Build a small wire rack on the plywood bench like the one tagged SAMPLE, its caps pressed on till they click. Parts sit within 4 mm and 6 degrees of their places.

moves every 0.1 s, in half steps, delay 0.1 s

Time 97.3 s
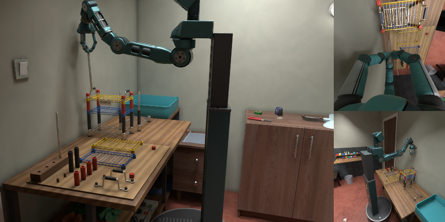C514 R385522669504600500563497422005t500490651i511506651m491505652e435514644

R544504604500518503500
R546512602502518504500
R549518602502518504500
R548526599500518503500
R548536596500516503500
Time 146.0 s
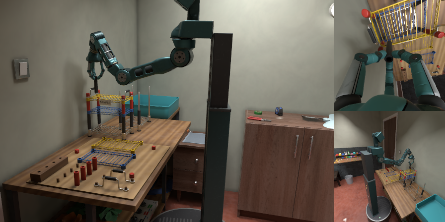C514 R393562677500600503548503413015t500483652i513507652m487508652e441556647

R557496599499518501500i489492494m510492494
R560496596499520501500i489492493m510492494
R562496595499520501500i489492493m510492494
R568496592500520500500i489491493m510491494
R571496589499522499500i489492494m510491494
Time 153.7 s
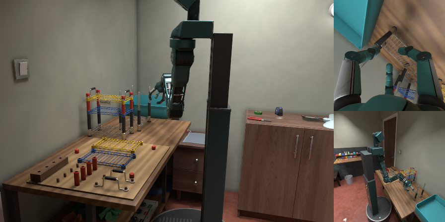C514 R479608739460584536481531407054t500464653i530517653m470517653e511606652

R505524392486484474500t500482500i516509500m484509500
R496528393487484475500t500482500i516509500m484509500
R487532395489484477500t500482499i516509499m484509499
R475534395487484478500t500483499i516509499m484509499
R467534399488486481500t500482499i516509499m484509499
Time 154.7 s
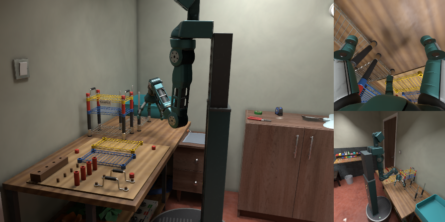C514 R471624685490599513516514402148t500415652i573542652m427542653e515612625

R459520399492482491500
R461514396494482492500
R465510394494480495500
R469508393494478495500
R472506393493478496500
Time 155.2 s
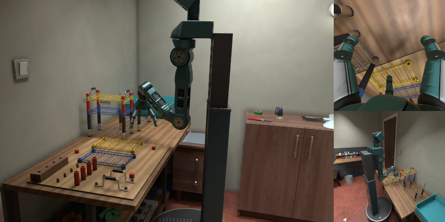C514 R461628658497600507532508406148t500416652i573542652m427542653e519612622

R471504391494476498500
R464504393496476499500
R454506398496474499500
R445506403496472499500
R436508406496470499500
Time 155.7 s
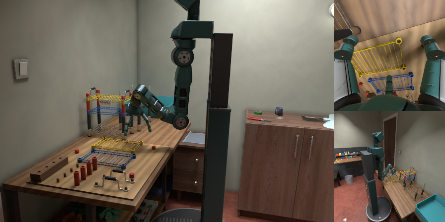C514 R453630630499600505552505414148t500416652i573542652m427542653e515612622

R432508408496470499500
R429506411496470499500
R428506412496468499500
R428508412497468500500
R428508415497470500500
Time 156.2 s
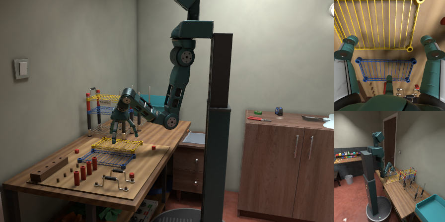C514 R434632604500600502575501434148t500416652i573542652m427542653e497609613

R430506416497470500500
R434506423497472500500
R447504439496478502500
R462504458496484502500
R479502479
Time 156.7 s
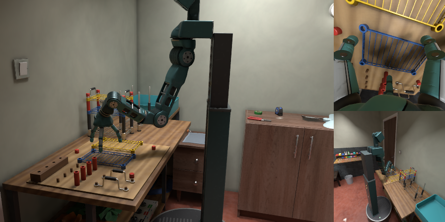C514 R420634586500600501588500452148t500416652i573542652m427542653e487604606

R493500493499496501500
hold
R501500501500500500500
hold
hold
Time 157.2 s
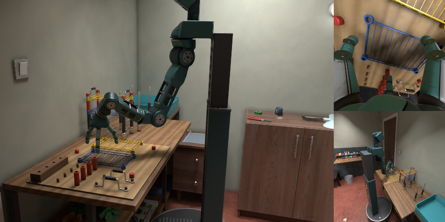C514 R417634583500600500590500456148t500416652i573542652m427542653e485604605

hold
Rt500496498i503502498m496502498
Rt500488493i511506494m489506494
Rt500481487i517510488m483510488
Rt500480486i518510487m482510487
Rt500487490m488507490
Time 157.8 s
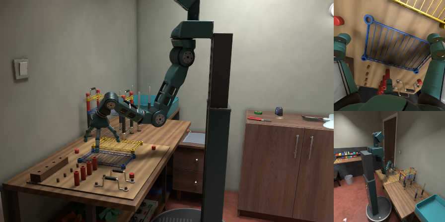C514 R417634583500600500590500455148t500401643i585549645m415549645e485603605

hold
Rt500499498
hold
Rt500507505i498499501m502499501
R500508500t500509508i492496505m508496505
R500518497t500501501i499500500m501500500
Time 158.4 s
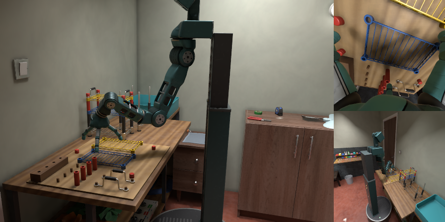C514 R417634583500600500590500455148t500395638i593554639m407554638e485604605

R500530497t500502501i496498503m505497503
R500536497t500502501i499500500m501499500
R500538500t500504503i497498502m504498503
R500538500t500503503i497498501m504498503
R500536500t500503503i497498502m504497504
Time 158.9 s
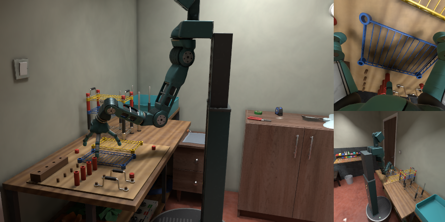C514 R417641582500600500590500456148t500400642i588551641m412551641e487604605

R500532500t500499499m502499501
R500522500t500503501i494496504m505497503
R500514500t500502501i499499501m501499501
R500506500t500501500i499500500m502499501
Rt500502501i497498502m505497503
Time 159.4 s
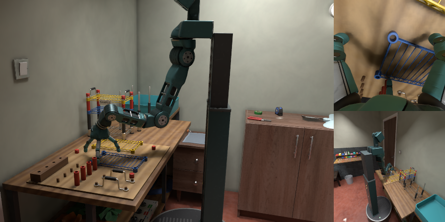C514 R417648582500600500590500456148t500403644i583548645m417548645e489605606

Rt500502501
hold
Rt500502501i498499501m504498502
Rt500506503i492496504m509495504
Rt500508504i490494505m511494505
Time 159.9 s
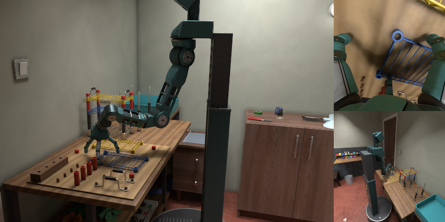C514 R417649582500600500590500455148t500405645i580546646m420546647e489605606

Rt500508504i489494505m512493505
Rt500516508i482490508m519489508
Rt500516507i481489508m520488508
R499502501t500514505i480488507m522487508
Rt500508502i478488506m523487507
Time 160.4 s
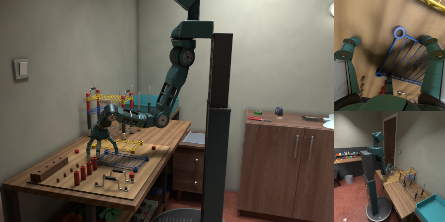C514 R417648582500600500590500456147t500423654i573542651m427542651e489605606

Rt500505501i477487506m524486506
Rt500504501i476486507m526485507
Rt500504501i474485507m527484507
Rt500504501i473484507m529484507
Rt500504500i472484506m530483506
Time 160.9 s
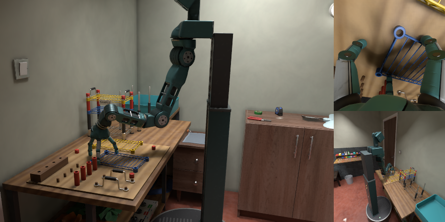C514 R417648582500600499590499456139t500434657i573542652m427542652e489605606

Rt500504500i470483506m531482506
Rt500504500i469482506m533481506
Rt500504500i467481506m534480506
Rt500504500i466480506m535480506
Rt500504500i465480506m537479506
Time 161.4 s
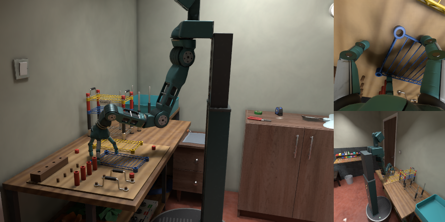C514 R417648582500600499590499456135t500440657i573542652m427542652e489605606

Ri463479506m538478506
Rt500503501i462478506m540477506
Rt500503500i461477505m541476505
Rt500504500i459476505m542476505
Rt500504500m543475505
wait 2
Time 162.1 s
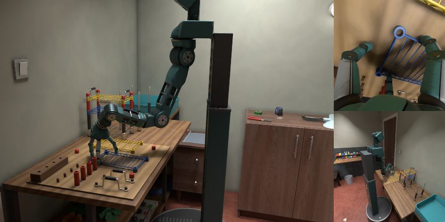C514 R417648582500600499590499456130t500448657i573542652m428542652e488605606

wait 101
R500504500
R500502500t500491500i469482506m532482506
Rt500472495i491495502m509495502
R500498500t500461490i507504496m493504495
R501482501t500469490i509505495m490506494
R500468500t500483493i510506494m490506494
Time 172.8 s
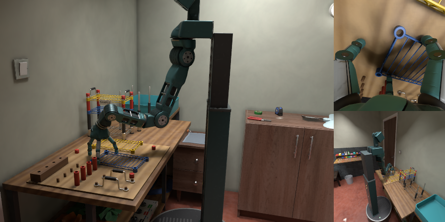C514 R417648582500600500589500455148t500423653i574543651m426543651e489605606

R500476500i506503496m494503496
R500490500i501501499m499501499
hold
hold
R503480500t500498499i501501499m499501499
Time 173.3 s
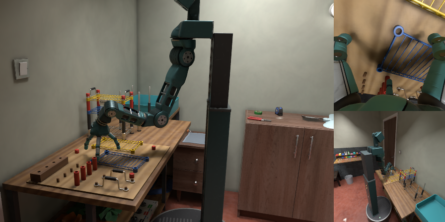C514 R417644582500600500590500455148t500406646i582548646m418548646e488605606

R507458501
R520448499500502500500
R536456492500504500500
R556472482500506500500
R565490478501508499500
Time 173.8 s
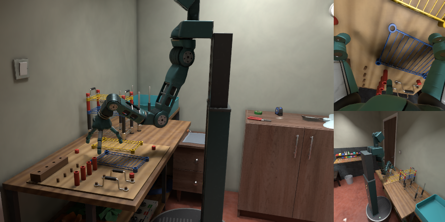C514 R422634582499600500589500454148t500404645i584548645m417548645e490605605

R560500478501508499500
R546506482500506500500
R523504489500504500500
hold
hold
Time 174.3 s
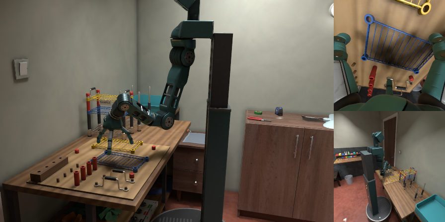C514 R434634577499600500586501449148t500404645i584548645m417548645e495607605

R499500501
hold
hold
hold
R500510500
R500520500499500499500
